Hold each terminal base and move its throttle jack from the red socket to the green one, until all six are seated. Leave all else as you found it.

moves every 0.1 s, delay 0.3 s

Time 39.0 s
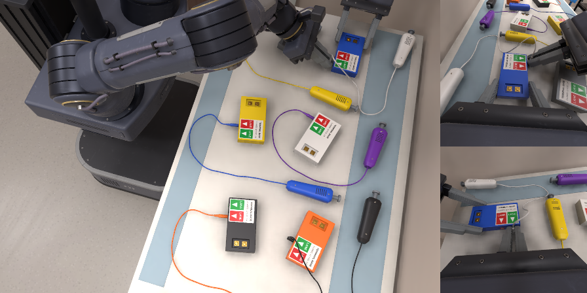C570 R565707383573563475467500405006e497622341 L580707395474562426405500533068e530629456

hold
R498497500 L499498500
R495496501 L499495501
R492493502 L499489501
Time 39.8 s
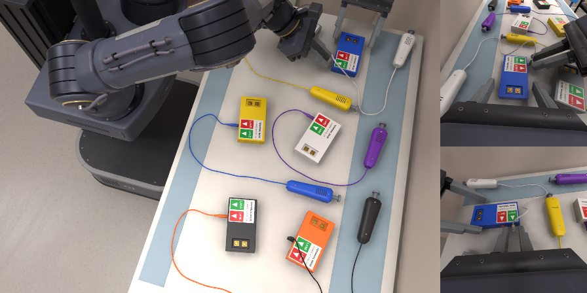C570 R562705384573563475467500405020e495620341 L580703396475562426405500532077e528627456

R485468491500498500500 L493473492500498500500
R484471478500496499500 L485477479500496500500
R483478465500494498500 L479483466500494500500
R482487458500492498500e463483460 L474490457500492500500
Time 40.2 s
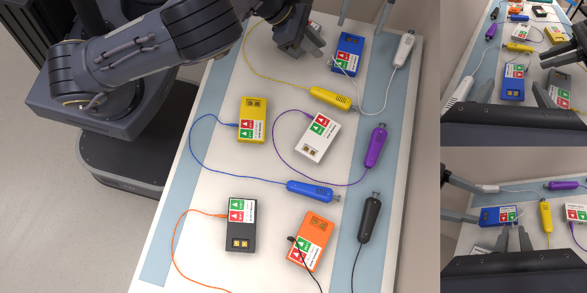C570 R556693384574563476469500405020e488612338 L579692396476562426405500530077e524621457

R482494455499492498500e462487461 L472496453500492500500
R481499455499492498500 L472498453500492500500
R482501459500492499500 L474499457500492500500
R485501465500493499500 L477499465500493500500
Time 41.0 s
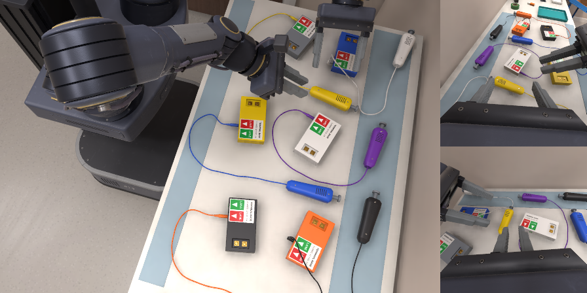C570 R543687353580559491489500401020e459601314 L560687364491562422401500511077e513607449

R500500500500500500500 L499499501
R499499500
hold
B497498500
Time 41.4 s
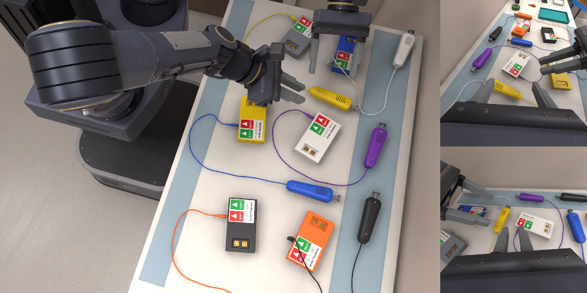C570 R542688351580559492491500400020e455600313 L559687362492562422400500510077e512607448

B487493500
B474487500
B461480500
B453476500
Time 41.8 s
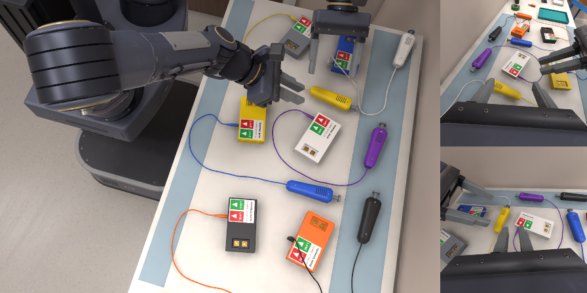C570 R540688350580559492490500400020e452600312 L557687362492562422400499510077e509606447

R499499499 B449473499
B449474499
B454476500
B463481500
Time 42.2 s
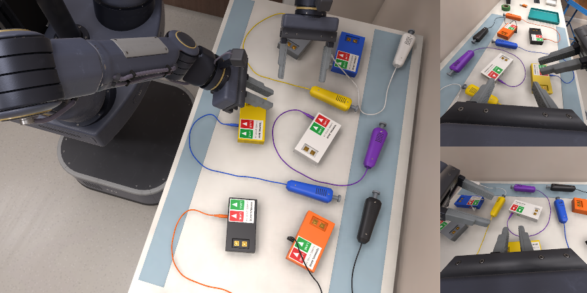C570 R521687347580559492490500400020e438600310 L539686358492562422401500510077e495606445

B474487499
B489495499
hold
hold
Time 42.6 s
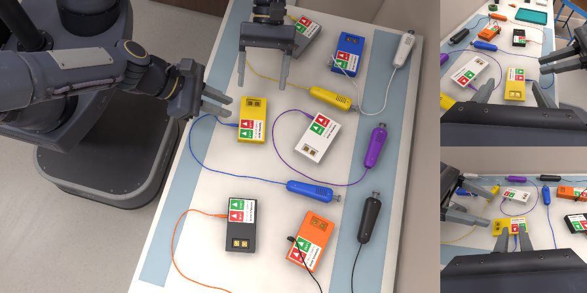C570 R501687342581559492490500400020e416600305 L518687354492563422401500510077e473607440

hold
hold
hold
hold
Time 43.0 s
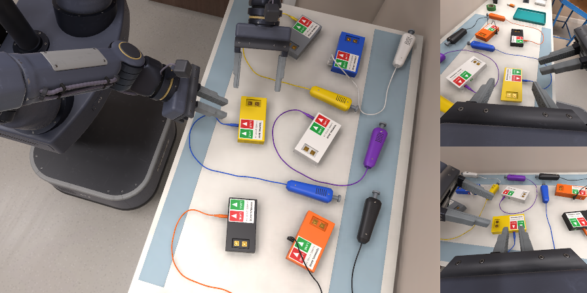C570 R500688342580559492490500400020e413600305 L517687354492562422401500510077e470607440

R501506501 L499506500
R502514501 L499514499
R504524500 L500524499
R506531501 L500530498
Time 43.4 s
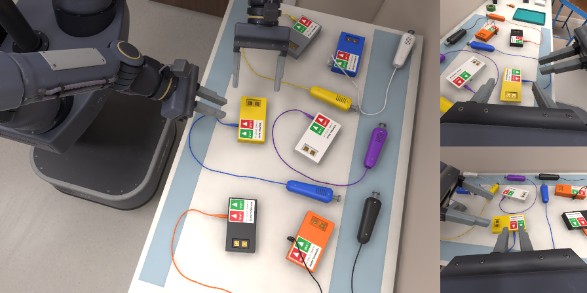C570 R500688342580559492490500400020e414601304 L517688353492562422401500510077e471607440

R508530501 L500530497
R508525500 L499525497
R507518500 L499518498
R506513500 L499513498
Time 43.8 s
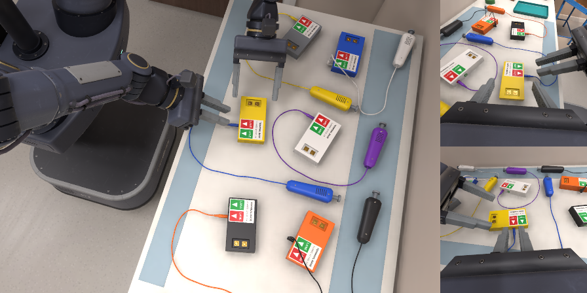C570 R503700342580559492490500400020e426609301 L517700352492562422401500510077e477613438

R504508500 L499508498
R503505499 L499505498
hold
R500500501
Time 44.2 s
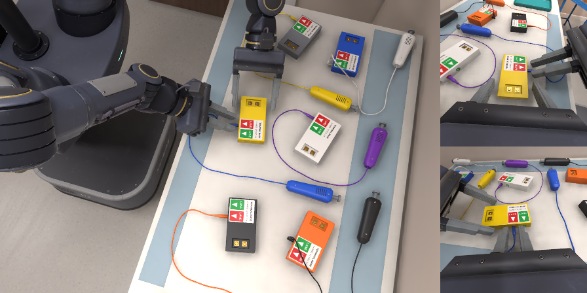C570 R506707342580559492490500400020e433615299 L517706351492562422401500510077e480617437

hold
hold
hold
hold
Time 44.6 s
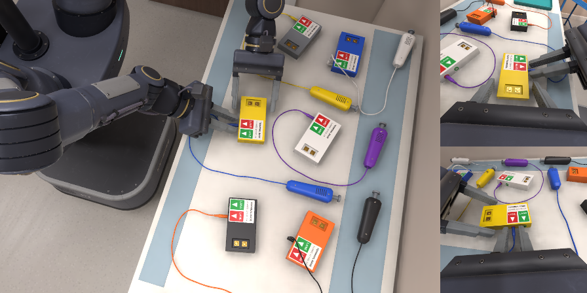C570 R507707342580559492490500400020e433616299 L517707351492562422401500510077e480617437

hold
R499500501
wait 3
R499499500500500500480 L499499501500499500460
L499499501500499500460
L499499500500500500460
hold
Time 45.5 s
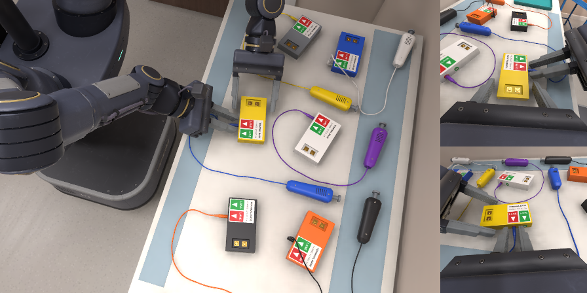C570 R507708342580559492490500400020e433616299 L517707351492562422401500510077e480617437

hold
hold
L499500501500500500460
L499500500500500500490
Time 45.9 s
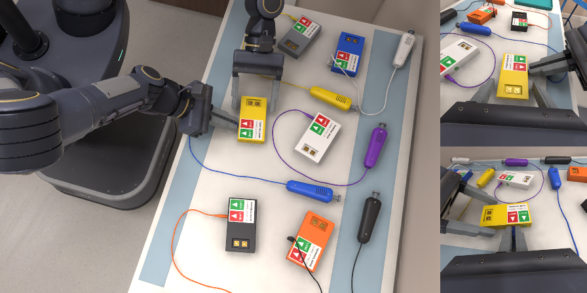C570 R507708342580559492490500400006e433616299 L517707351492562422400500510077e480617437

L500500500500500499490
R498499501 L501500500500499499490
R496499501 L502500500500498499500
R494499501
R492499501 L504500501
R492499502500500501500 L504500501500497499500
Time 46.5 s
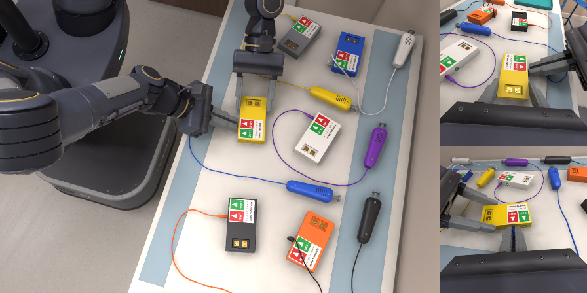C570 R506708342580559492490500401006e433616299 L517707351492562422400500510059e480617437

R492499502 L503500501500497499500
R493499501 L498500500500501500500
R495499498500500499500 L496500500
R497499495
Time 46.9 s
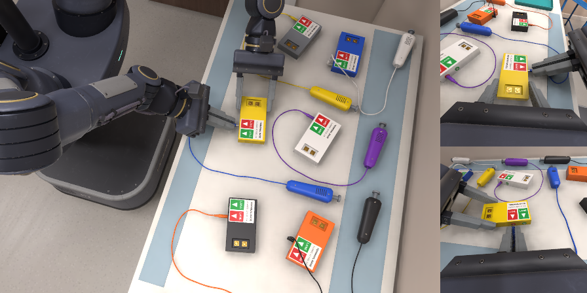C570 R505708342580559492490500401006e433616299 L518707351494563422400500508059e480617437

R497499491
R498500485 L499500501500501500500
R499500486
R500500492
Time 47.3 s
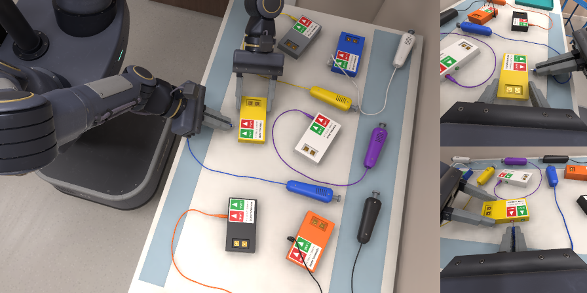C570 R503707341580559492490500400006e431615298 L517707351493562422400500509059e480617437

hold
R500499500
hold
L499500500
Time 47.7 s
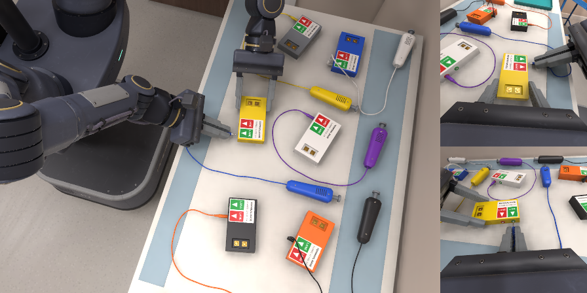C570 R502708336581559492490500401006e428615296 L517707351492563422400500510059e480617437

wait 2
R500499501
R502499501
R504499500 L498500500
R506499500 L497500500500501500500
R507499500 L495500501500503500500
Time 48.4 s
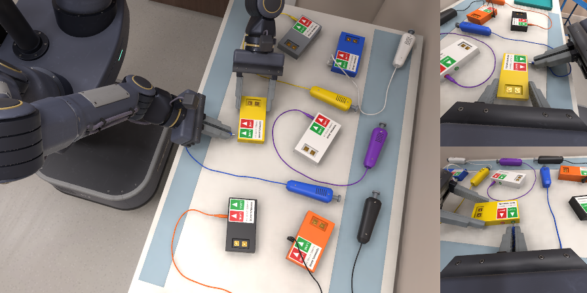C570 R503707337580559492490500401006e429615296 L517707351492563422400500510059e480617437

R508499500 L494500501500504501500
R509499499499500498500 L492500500500505501500
R509499499 L491500500500506501500
R508499498 L489500499500507502500
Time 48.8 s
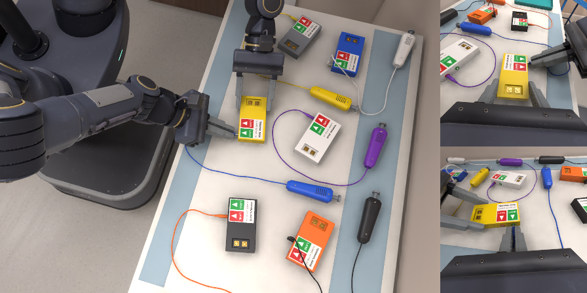C570 R505707337580559492490500400006e429615296 L517707351493563422400500510059e480617437

R505499499500500499500 L492500499500505502500
R502499499 L494500498500503501500
R500499499500500500500 L496500498500501500500
R498499500 L498500499500500500500
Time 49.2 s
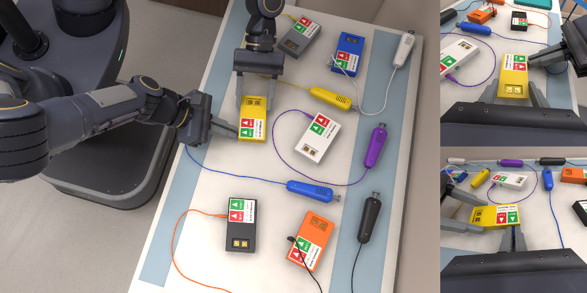C570 R506708337580559492491500400006e430616296 L517707352492563422401500510059e480617437

L500500499500499500500
hold
hold
hold
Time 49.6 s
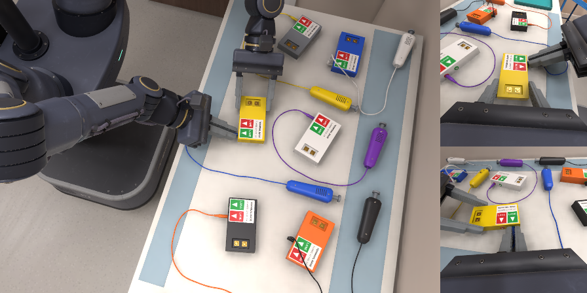C570 R506708336580559492490500400006e429615296 L517707351492562422400500510059e480617437

R498499501500500500515 L500500500500499499518
hold
hold
hold
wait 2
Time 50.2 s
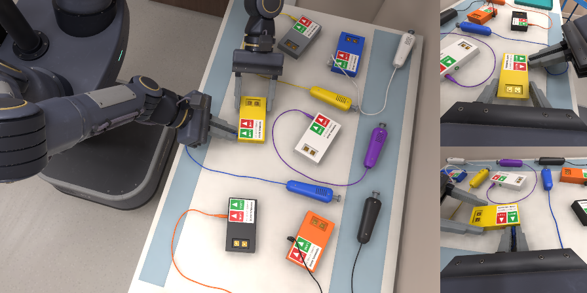C570 R506708336580559492490500400017e430615296 L517707351493563422400500509070e480617437

R498497501 L500496500
R496493501 L500493501
R493488501 L499487503
R491482501 L499481505
R490481501 L499481505
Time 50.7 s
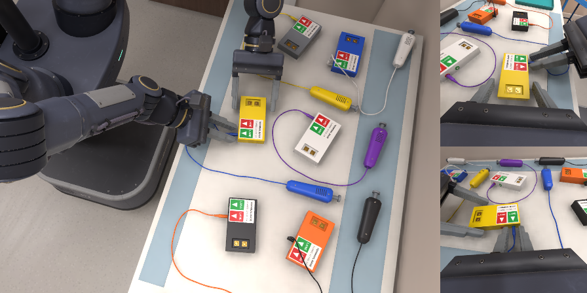C570 R505707336580559492490500400021e428614297 L517706351493563422400500509077e479616437

R492484501 L499485504
R495491501 L500491502
hold
hold
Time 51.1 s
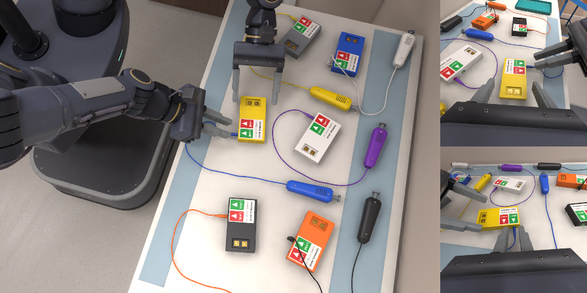C570 R502701337580559492490500400021e423609298 L517700353494563422400501509077e476613439

hold
hold
R503494504500498500540 L501495508499498500460
R507489509500494500540 L505490516500495500460
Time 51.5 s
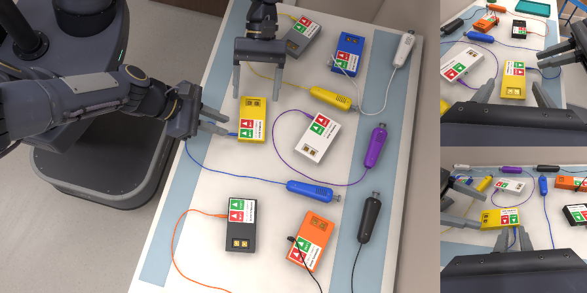C570 R501699337580559492490500400021e421607299 L518698353493563422400500509077e475611439

R513482516500490500540 L509483529500490500460
R517477521500487501540 L513479538500486500500
R521477526500484500540 L515480544500484500500
R523482530500482500527 L516484546500483500460
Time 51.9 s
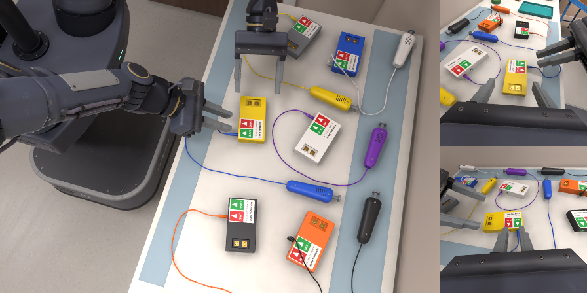C570 R505695340581559499498500400036e418605301 L520694360500562422400500501077e472608443

R524489532500481501500 L517490547500482500471
R525494534500481501500 L516495548500482500500
R526497536500481500500 L515498547500481500500
R526499539499481500500 L515499544500481501500
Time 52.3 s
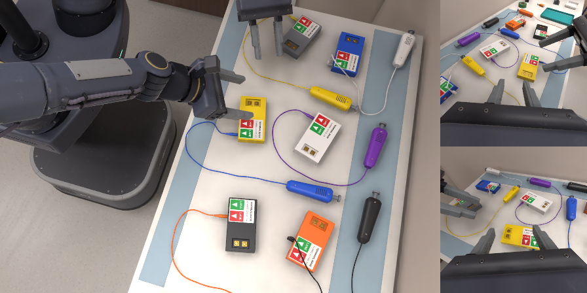C570 R513687351578560516520500402077e418603304 L526687377517562423402500479037e464603451

R525500540499481500500 L514501541501482501500
R526502542500481500500 L514503541501482500500
R525508541500482501500 L513509538500482500500
R525514542500483501500 L512515535500482500500
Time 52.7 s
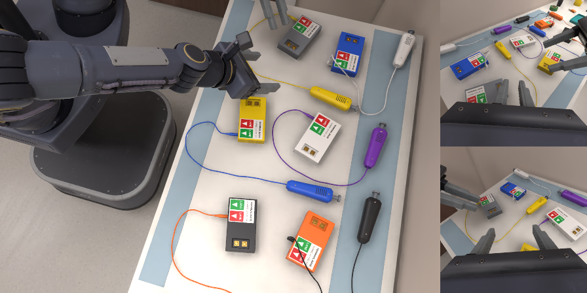C570 R525687367570561537547499412077e428603313 L534687396537562431412499453020e457599459

R523520539500485500500 L510522530500484500500
R521524535500486500500 L508525527501485499500
R515519526500489500500 L505521520501489500500
R509512518500493500500 L502514513500493500500
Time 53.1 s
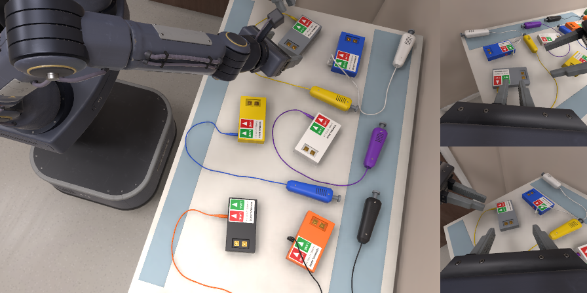C570 R538693387556562555571499429077e445611331 L540693414555563445429499429020e456601465

R504505508500497500500 L501505506500496500500
hold
R499499499
hold
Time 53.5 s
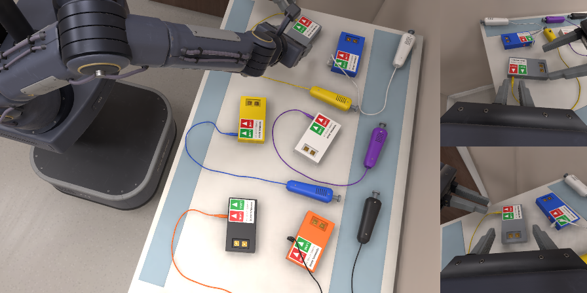C570 R543699396548563561579500438077e453619337 L542700420561563452438499421020e459604469

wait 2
R499499499 L499499498
R499499498
hold
L499499499
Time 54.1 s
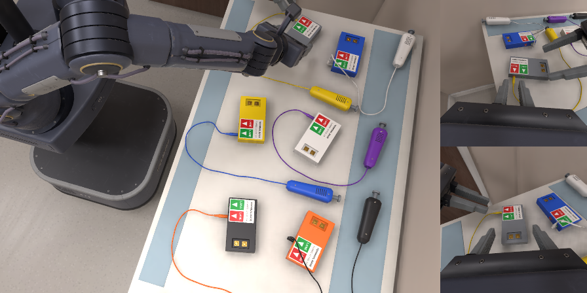C570 R543699395548563561579500438077e453619337 L542700420561563452439499421020e459604468

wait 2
R500501501 L501501498
R500504502 L503504496
R501508503501499500500 L506508494
R501510503 L507510493
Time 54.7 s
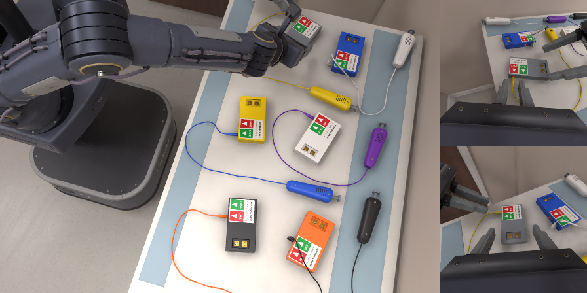C570 R543699395548563561579500438077e453619337 L542700420561563452439499421020e459604468

R501512503 L507511494
R501510503 L505510495500500499500
R500508501 L503508496
R500504500 L502505497
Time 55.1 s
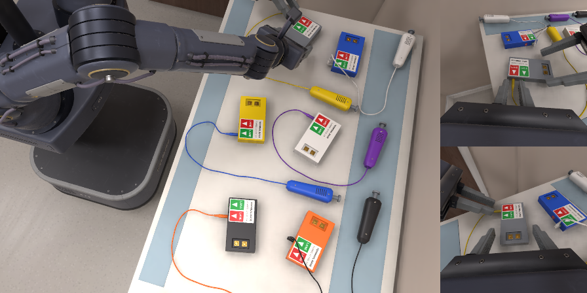C570 R544704397548562562579500439077e456623336 L546705417561563452439499421020e465607467

R500501500
R499500500
hold
hold
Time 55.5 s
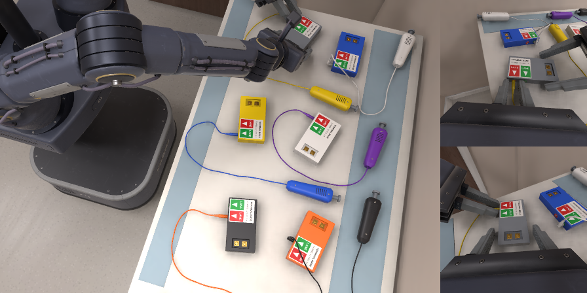C570 R545707397548562562579500439077e457625336 L547708416561563452439500421020e467609465

R499499500500500500460 L499499500500500500480
R499499500500500500460
R499499500500500500460
R499499499500500499460
R499499499500500499460
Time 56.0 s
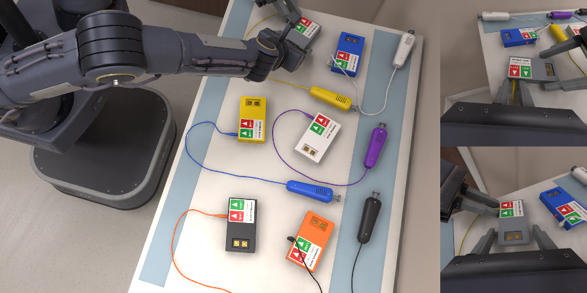C570 R545707398548562562579500439075e457625337 L547708416561563452439500421013e467609465

R499499499500500500490
R499499499500501500490
R500499499500501500490 L497499500
R501499498500502499500 L496499501501500500500
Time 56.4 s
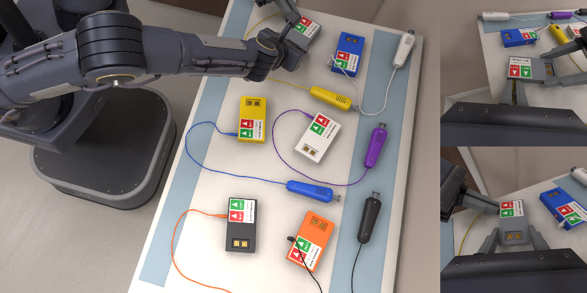C570 R545707397548562562579500439060e457625336 L547707416561563452438500421006e467609465

R502499497499503499500 L495499502
L494500502
R503499496 L493499503
L492499504500500501500
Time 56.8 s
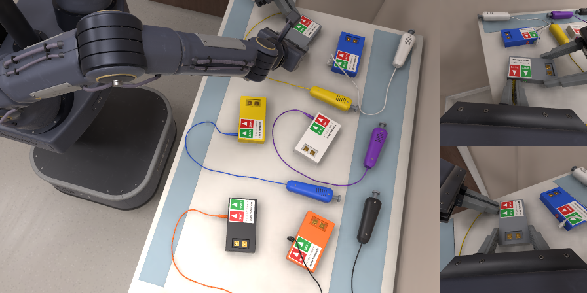C570 R544707398548562562579500439060e457625336 L547707416562563452439500421006e467608465

R501499497500502499500 L492499503
R496499502500498500500 L495499502
L495499499500500499500
R498499501 L493499495
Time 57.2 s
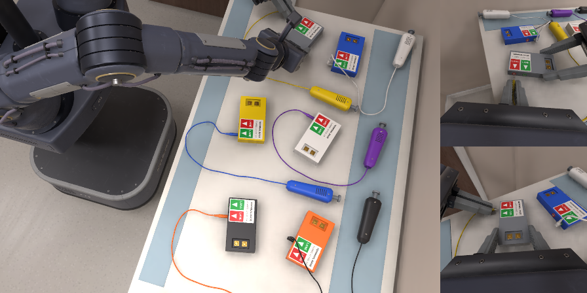C570 R545707397550562560577499437060e457625336 L544707418561563452439500421006e466608466

R498499500501499500500 L491499489
L490499486
R499499499500500500500 L493499489
L497499495
